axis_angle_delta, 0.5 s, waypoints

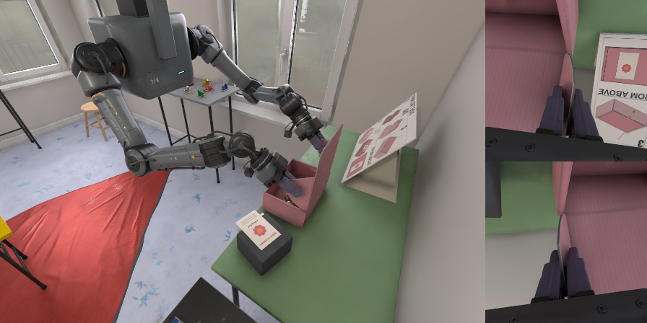R 728 -113 962, 79 19 -58, -24 97 0, 11. L 722 130 960, 80 -16 -57, 20 98 0, 13. Base. Camera 871 -564 1420, -47 63 -62, 81 59 -2

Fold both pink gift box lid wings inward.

right position: -0.6 2.2 0.0; rotation: 0.00 -0.01 -1.00 15.6; gripper: 0.8
left position: -0.6 -2.2 0.1; rotation: 0.00 0.01 1.00 15.4; gripper: 0.9
base: 0.0 0.0 0.0
